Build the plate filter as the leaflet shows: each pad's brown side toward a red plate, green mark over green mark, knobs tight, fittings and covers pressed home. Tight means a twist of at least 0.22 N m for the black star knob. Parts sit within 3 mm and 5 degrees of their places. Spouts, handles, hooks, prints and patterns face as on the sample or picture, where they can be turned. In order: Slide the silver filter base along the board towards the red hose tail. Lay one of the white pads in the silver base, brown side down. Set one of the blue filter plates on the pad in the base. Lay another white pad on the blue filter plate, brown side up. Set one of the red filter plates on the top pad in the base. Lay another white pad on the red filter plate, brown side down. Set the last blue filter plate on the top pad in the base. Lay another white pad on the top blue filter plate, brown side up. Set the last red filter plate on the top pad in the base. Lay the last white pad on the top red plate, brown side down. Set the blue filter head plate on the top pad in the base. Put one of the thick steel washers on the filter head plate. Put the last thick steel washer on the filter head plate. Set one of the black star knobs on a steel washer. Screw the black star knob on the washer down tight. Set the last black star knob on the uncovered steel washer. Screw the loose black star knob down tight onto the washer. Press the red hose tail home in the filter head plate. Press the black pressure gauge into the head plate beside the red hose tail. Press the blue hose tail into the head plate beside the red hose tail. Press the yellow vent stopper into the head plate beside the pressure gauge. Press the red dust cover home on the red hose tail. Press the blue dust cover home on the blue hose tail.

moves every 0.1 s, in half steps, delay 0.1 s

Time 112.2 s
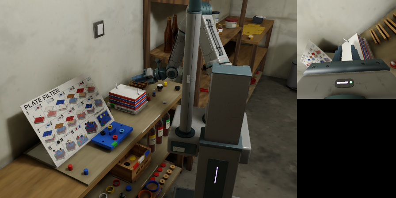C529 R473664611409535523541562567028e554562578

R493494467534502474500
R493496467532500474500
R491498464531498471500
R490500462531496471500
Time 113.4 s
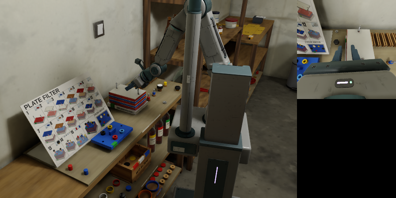C529 R467664584433566535538489592028e547551544

R481510436506470471500
R481510436506470471500
R481512434506470473500
R481512434505468474500
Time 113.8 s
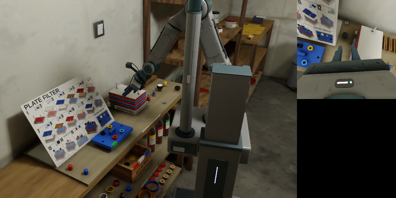C529 R463666571441577525515480597028e546551537

R485514437503466474500
R484514439503466474500
R485516437503468474500
R485516435505466476500
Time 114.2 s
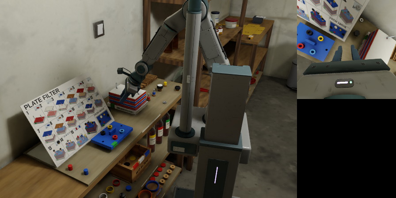C529 R460669558451586515488476596028e542552533

R484516439505466476500
R483516441503466476500
R485518442503466476500
R487520442503466476500
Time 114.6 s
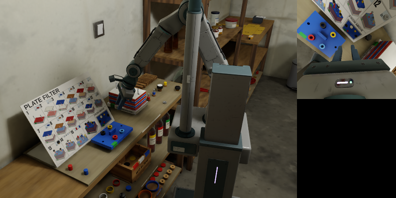C529 R457673546463593508462478590028e537554531

R489520445502464478500
R486520446502464478500
R490522449502466478500
R489524451504466478500
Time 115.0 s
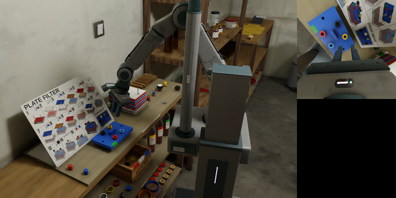C529 R454677535477597503439484577028e530558530

R492526456502464478500
R493528460502464478500
R494530469500466479500
R497528474501468482500
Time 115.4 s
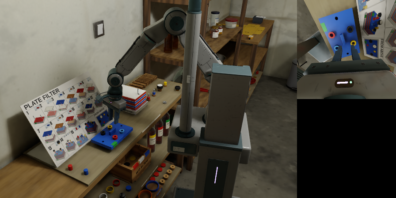C529 R453682527492600501420493560028e521564530

R499522483500476485500
R499514489501484490500
hold
hold
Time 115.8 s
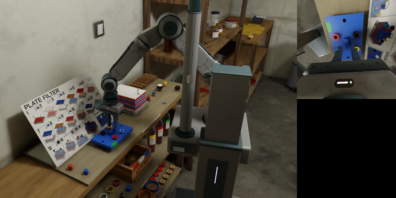C529 R452686525500600501413499549028e517568530

R502500501
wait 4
R499508498
R497518497498500501500
R497530497
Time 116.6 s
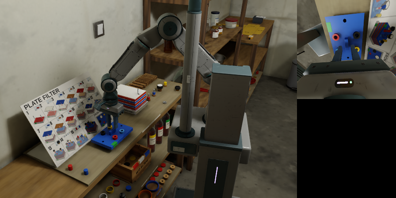C529 R452687524499600501413499549028e516569530

R498534499
R501532498
R501526498
R500514500
